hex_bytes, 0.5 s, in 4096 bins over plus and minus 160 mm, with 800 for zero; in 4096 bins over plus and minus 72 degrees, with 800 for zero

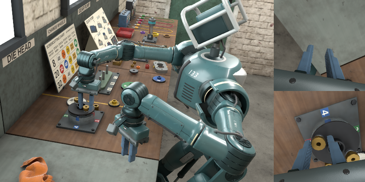R -151 665 1091, 0 100 -1, -97 0 22, 32. L 30 608 734, -1 100 -1, -62 1 79, 25. Base. Camera 760, 4 47 88, 100 -9 0

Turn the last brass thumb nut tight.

8067F97FD8077FE2D3B47800800800800800800C50800800800
